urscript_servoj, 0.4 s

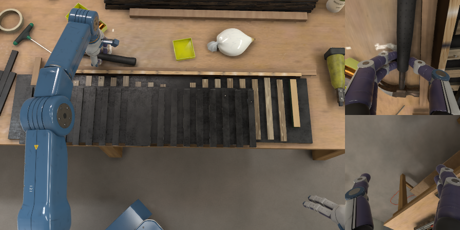R joints 132 0 62 0 -70 -90, 660 -225 142, 0 0 -100, 0 100 0, 126, tips 0 -75 146, 12 74 147, -12 74 147. L joints 116 46 40 -19 -67 0, 556 648 17, 3 2 -100, -81 -58 -3, 18, tips 0 19 145, 12 -16 146, -12 -16 146. Torso joints 608. Camera 362 89 1136, 19 20 -96, 72 -70 0
servoj([2.3090, -0.0001, 1.0769, 0.0000, -1.2168, -1.5707]) # right
rq_move(0) # right
set_thumb([0.000, -0.075, 0.146]) # right
set_index([0.012, 0.074, 0.147]) # right
set_middle([-0.012, 0.074, 0.147]) # right
servoj([2.0247, 0.7967, 0.6945, -0.3281, -1.1767, -0.0034]) # left
rq_move(218) # left
set_thumb([0.000, 0.019, 0.145]) # left
set_index([0.012, -0.016, 0.146]) # left
set_middle([-0.012, -0.016, 0.146]) # left
set_torso([0.608])

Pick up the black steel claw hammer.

servoj([2.3102, -0.0003, 1.0781, 0.0000, -1.2164, -1.5706]) # right
servoj([2.2290, 0.9318, 0.8623, -0.3477, -1.0648, -0.0683]) # left
rq_move(248) # left
set_thumb([0.000, -0.005, 0.133]) # left
set_index([0.012, 0.004, 0.138]) # left
set_middle([-0.012, 0.003, 0.138]) # left
